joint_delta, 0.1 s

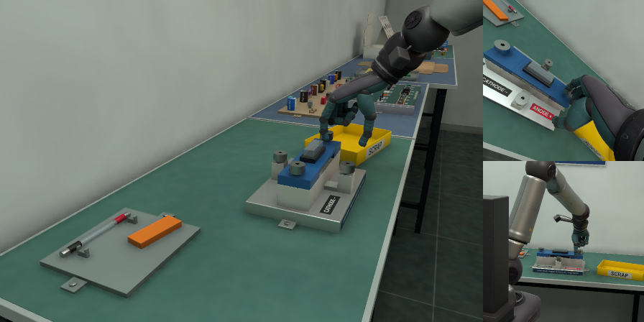R joints 44 20 27 101 20 29 -47, 556 -116 101, 0 0 -100, 98 19 0, 37, tips 15 13 124, 16 86 125, 6 43 74, -10 40 66, -22 39 60. Torso joints 556. Camera 269 613 346, 56 -75 -36, -80 -60 0

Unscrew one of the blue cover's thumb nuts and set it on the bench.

R527504503496510512472496t500499500i499491500m500500500r500500500l500500500
